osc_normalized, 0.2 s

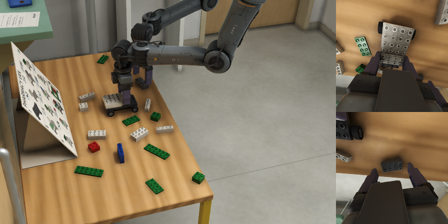R 303 -136 46, 1 0 -100, 30 -95 0, 84. L 413 -7 55, 0 0 -100, 1 -100 0, 62. Base. Camera 751 1492 1183, -26 -74 -62, -95 31 3

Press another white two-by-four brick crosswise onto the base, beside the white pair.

[0.000, 0.000, 0.000, 0.000, 0.000, 0.000, -0.79, -0.009, 0.011, -0.047, 0.000, 0.000, 0.000, -0.06, 0.000, 0.000, 0.000]
